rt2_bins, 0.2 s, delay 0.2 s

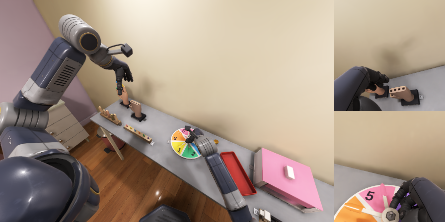R 534 14 55, 16 48 -86, 95 -31 0, 14, tips 17 26 107, 17 66 108, 7 45 65, -10 42 57, -22 41 52. L 485 338 395, 0 0 -100, -99 -16 0, 96, tips 15 12 123, 21 -106 124, 4 -106 125, -13 -107 122, -28 -104 102. Base. Camera 113 26 654, 70 22 -68, 30 -95 0

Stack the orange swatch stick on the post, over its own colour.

0 128 128 128 128 128 128 201 128 126 128 128 130 128 128 128 128 128 128 128 128 128 128 128 128 128 128 128 128 0 128 128 128 128 128 128 128 128 128 128 128 128 128 128 128 128 128 128
